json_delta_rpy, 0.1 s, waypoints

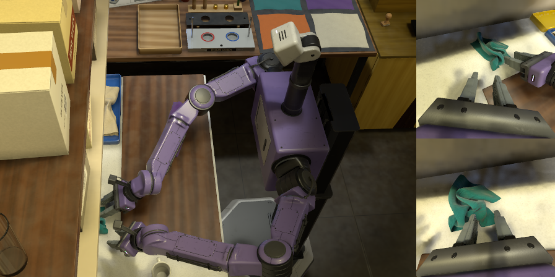R 676 161 21, 76 5 -65, 7 -100 0, 38. L 627 306 88, 59 -39 -71, -55 -84 0, 35. Base. Camera 494 979 1540, -11 -58 -81, -99 10 6

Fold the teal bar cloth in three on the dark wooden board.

{"right": {"position": {"x": 4.0, "y": 5.7, "z": -11.2}, "rotation": {"roll": 0.0, "pitch": 0.0, "yaw": 0.2}}, "left": {"position": {"x": -0.1, "y": 0.0, "z": -0.3}, "rotation": {"roll": 0.1, "pitch": -0.3, "yaw": -0.2}}, "base": {"forward": 0.2, "left": 0.0, "turn_left": 0.0}}
